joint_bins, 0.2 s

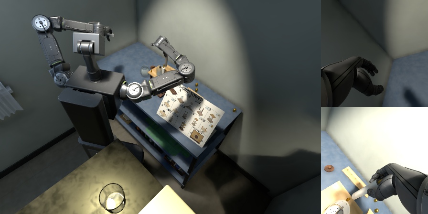R joints 117 61 -106 111 64 -77 72, 559 -294 1098, 10 -4 -99, 93 -34 11, 13, tips 13 25 104, 20 50 105, 5 51 105, -9 36 47, -18 35 43. L joints 146 34 -122 119 73 -70 94, 519 120 1192, 32 6 -95, -93 -15 -32, 33, tips 12 -17 105, 20 -62 106, 6 -62 105, -9 -34 55, -18 -33 50. Torso joints 711. Base. Camera -611 -472 1952, 62 10 -78, 22 -97 4

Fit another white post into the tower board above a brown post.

133 128 120 131 128 131 131 0 128 128 128 128 128 128 128 128 128 128 128 128 128 128 128 128 128 128 129 128 128 128 102 128 128 128 128 128 128 128 128 128 128 128 128 128 128 128 128 128 128 128
